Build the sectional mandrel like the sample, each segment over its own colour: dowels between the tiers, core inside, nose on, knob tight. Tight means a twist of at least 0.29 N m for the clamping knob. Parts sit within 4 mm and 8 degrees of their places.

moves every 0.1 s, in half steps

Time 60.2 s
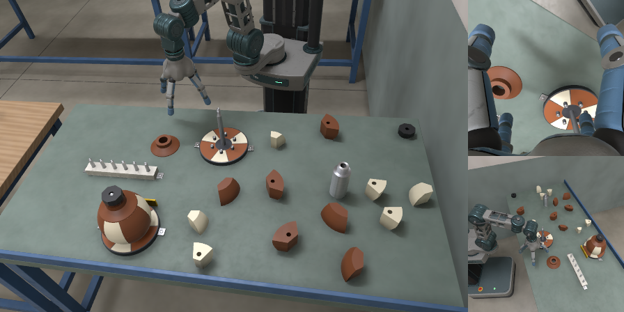C548 R439700504500600500590500456160t500407658i593500658m500593658r407500658e485625559

hold
R500494500
R500482500e500482500
R500466500e500464500
R500452500e500454500
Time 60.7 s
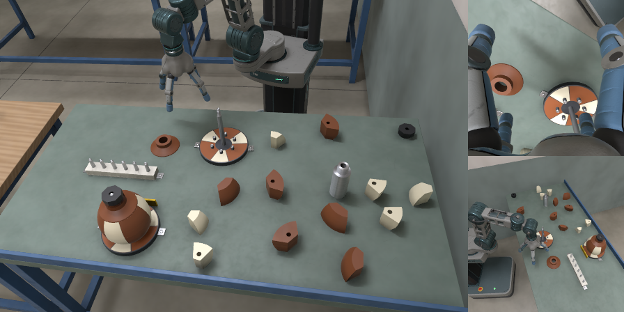C548 R439695504500600500590500456160t500407658i593500658m500593658r407500658e485621559

R500446500e500456500
R500452500e500458500
R500458500e500458500
R500464500e500458500
R500474500e499460498
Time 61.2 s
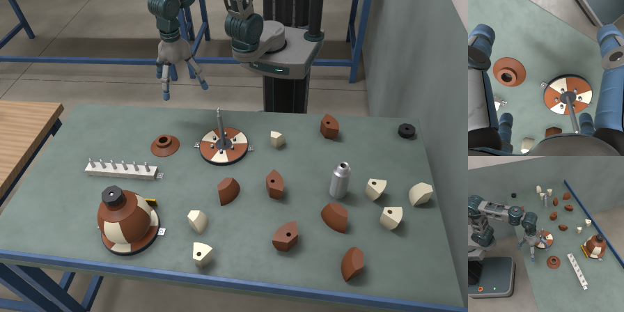C548 R439683504500600500590500456160t500407658i593500658m500593658r407500658e485609559

hold
R500498500
hold
hold
hold
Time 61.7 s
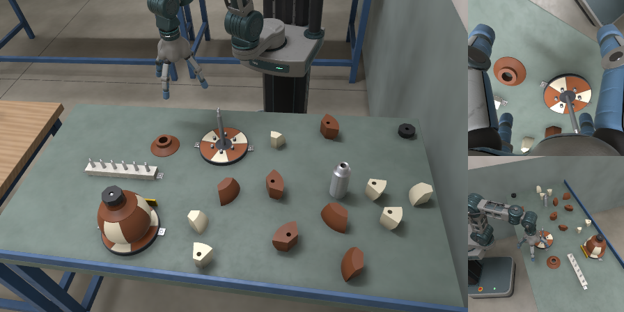C548 R439682504500600500590500456160t500407658i593500658m500593658r407500658e485607559

R501488502
R502480504
R506484506
R507492508
R506498506
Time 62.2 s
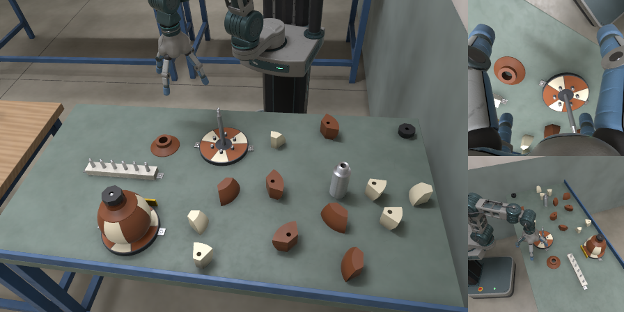C548 R440679506500600500590500456160t500407658i593500658m500593658r407500658e486606560

hold
hold
hold
B503500503
B513500510
R499500498 B527500521
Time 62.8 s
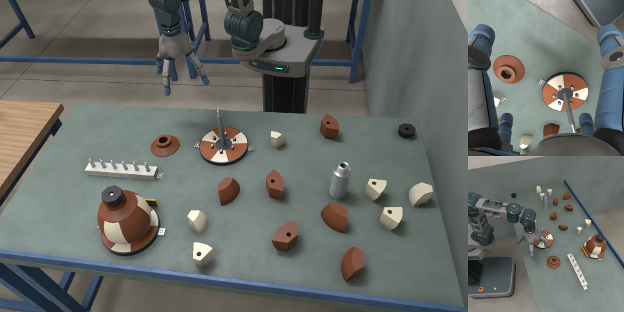C548 R441679503500600500590500457160t500407658i593500658m500593658r407500658e486606558

R499502494 B539501532
B549502541
R504500498 B556502545
B559503545
B559503546
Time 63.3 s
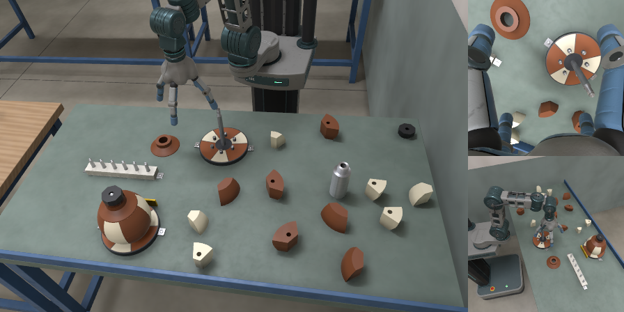C548 R449679465500600500596500472160t500407658i593500658m500593658r407500658e486606527

B555502543
B548502536
B538501529
R499498503 B526501519
B512500508
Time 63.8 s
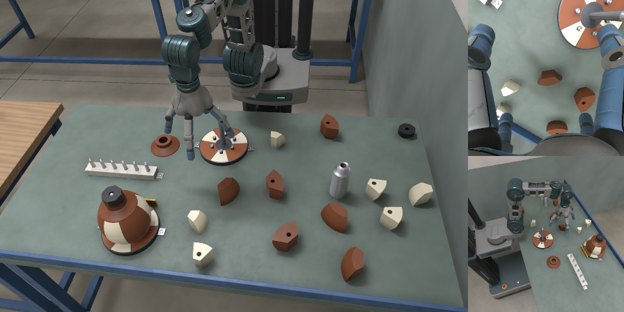C548 R460679434500600500599500485160t500407658i593500658m500593658r407500658e489606501

hold
R498498505
hold
hold
hold
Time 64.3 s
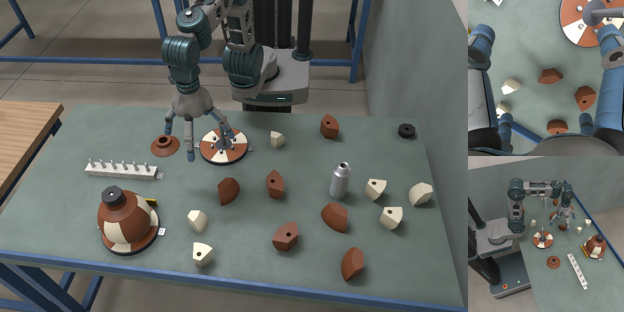C548 R460679434500600500599500485160t500407658i593500658m500593658r407500658e489606500

R512494498500504500500t500503500i497500500m500497500r503500500
R526490493498508501500t500512500i488500500m500488500r512500500
R548490488499510503500
R567496485499512503500t500511499i489500499m500489499r511500499
R586506479497516504500t500511499i490500499m500490499r510500499
